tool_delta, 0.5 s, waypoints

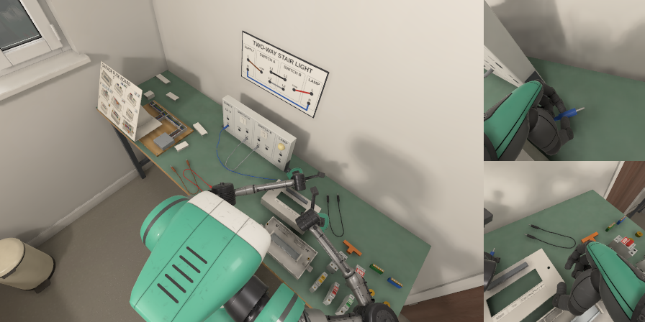R 301 970 439, -18 86 48, 96 26 -10, 14, tips 18 27 107, 17 68 108, 6 44 74, -10 40 66, -21 39 59. L 324 1115 694, 30 95 4, 15 0 -99, 1, tips 17 -34 106, 19 -56 108, 6 -45 63, -10 -43 56, -22 -42 51. Base. Camera 1146, 2 80 59, 100 -2 0

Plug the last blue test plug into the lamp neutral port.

R500500500t500499501i500500500m500500499r500500499l500500500 L466492432490502470499t501494497i501507496m500500500r500500500l500500500 B500500500
